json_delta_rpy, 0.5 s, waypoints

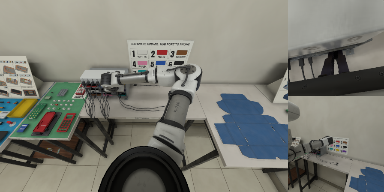R 754 175 81, 49 -1 -87, -2 -100 0, 11. Base. Head 0 49. Camera 248 0 614, 66 0 -75, 0 -100 0

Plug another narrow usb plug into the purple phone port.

{"arm": {"position": {"x": 0.8, "y": 0.0, "z": -0.1}, "rotation": {"roll": 0.0, "pitch": -1.0, "yaw": 0.0}, "grip": 0.23}, "head": {"pan": -0.1, "tilt": 0.0}}
